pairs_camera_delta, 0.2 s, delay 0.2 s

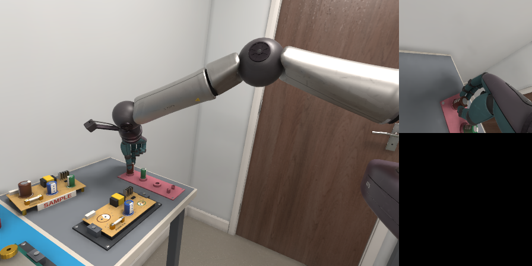R -242 108 694, -7 94 34, -21 -35 91, 18, tips 15 29 124, 24 62 125, 6 63 125, -10 40 65, -22 39 59. Camera 358, 12 -96 -26

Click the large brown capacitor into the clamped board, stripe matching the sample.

position x=+3 y=-20 z=-7 grip=-17 thumb thumb_x=+4 thumb_y=+33 thumb_z=-14 index index_x=-2 index_y=-16 index_z=-6 middle middle_x=-1 middle_y=-15 middle_z=-7 ring ring_x=+0 ring_y=+0 ring_z=-4 little little_x=+1 little_y=+0 little_z=-3
